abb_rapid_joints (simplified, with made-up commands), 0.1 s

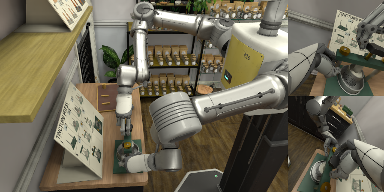R joints 89 50 -108 117 68 -21 20, 561 -30 952, -2 -1 -100, 24 97 -1, 60, tips 12 12 134, 25 89 136, 6 89 135, -11 44 71. L joints 87 31 -132 114 163 64 20, 567 51 844, 20 -74 -64, -97 -26 0, 8, tips 16 -37 133, 26 -60 136, 6 -62 135, -11 -46 60. Torso joints 785. Base. Camera 611 691 1600, -14 -82 -56, -99 15 2
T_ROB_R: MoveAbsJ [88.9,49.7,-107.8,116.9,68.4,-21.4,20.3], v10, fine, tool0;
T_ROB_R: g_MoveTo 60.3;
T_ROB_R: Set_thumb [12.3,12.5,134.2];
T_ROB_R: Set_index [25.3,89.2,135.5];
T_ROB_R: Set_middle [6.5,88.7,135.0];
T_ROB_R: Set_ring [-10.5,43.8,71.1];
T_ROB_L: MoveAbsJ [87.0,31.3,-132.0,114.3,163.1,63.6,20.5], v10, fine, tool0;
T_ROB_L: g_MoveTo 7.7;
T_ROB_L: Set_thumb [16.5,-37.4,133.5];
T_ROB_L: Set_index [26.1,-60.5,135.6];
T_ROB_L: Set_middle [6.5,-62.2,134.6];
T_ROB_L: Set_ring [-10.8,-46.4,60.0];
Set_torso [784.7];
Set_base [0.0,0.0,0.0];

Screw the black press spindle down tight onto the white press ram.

T_ROB_R: MoveAbsJ [94.6,47.6,-109.1,113.5,99.1,-20.1,-13.4], v300, fine, tool0;
T_ROB_R: g_MoveTo 60.5;
T_ROB_R: Set_thumb [12.0,12.9,134.3];
T_ROB_R: Set_index [25.3,89.4,135.5];
T_ROB_R: Set_ring [-10.5,43.8,71.2];
T_ROB_L: MoveAbsJ [87.8,31.7,-131.9,115.1,163.6,63.7,20.4], v40, fine, tool0;
T_ROB_L: g_MoveTo 0.0;
T_ROB_L: Set_thumb [10.4,-50.4,128.5];
T_ROB_L: Set_index [24.1,-52.5,132.6];
T_ROB_L: Set_middle [6.5,-57.2,132.6];
T_ROB_L: Set_ring [-10.8,-45.8,60.3];
Set_torso [778.6];
Set_base [0.0,-0.1,0.0];
